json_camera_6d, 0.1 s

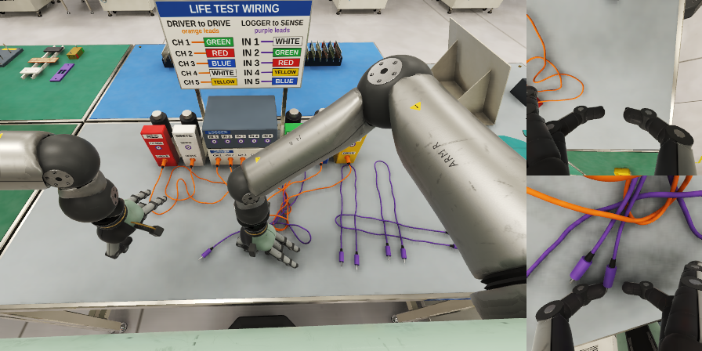R -5 223 690, 9 67 74, 97 10 -21, 21, tips 0 -20 129, 23 100 132, 0 18 131, -23 100 132. L -319 143 586, -17 45 87, -31 82 -48, 24, tips 0 21 129, 23 -102 129, 0 -20 131, -23 -103 129. Base. Head -2 53. Camera 689, 0 -60 -80
{"right": {"position": [-0.005, 0.223, 0.690], "rotation": [0.215, -0.738, 0.640, 0.973, 0.103, -0.209], "gripper": 0.021, "thumb": [0.000, -0.020, 0.129], "index": [0.023, 0.100, 0.132], "middle": [0.000, 0.018, 0.131], "ring": [-0.023, 0.100, 0.132]}, "left": {"position": [-0.319, 0.143, 0.586], "rotation": [0.934, 0.358, -0.002, -0.314, 0.816, -0.485], "gripper": 0.024, "thumb": [0.000, 0.021, 0.129], "index": [0.023, -0.102, 0.129], "middle": [0.000, -0.020, 0.131], "ring": [-0.023, -0.103, 0.129]}, "base": [0.000, 0.000, 0.000], "head": [-0.033, 0.927]}

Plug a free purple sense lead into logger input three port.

{"right": {"position": [0.008, 0.226, 0.689], "rotation": [0.074, -0.754, 0.653, 0.992, -0.011, -0.125], "gripper": 0.020, "thumb": [0.000, -0.019, 0.129], "index": [0.023, 0.104, 0.128], "middle": [0.000, 0.019, 0.131], "ring": [-0.023, 0.104, 0.128]}, "left": {"position": [-0.319, 0.143, 0.586], "rotation": [0.934, 0.358, -0.002, -0.314, 0.816, -0.485], "gripper": 0.023, "thumb": [0.000, 0.022, 0.129], "index": [0.023, -0.102, 0.129], "middle": [0.000, -0.021, 0.130], "ring": [-0.023, -0.102, 0.129]}, "base": [0.000, 0.000, 0.000], "head": [-0.033, 0.926]}
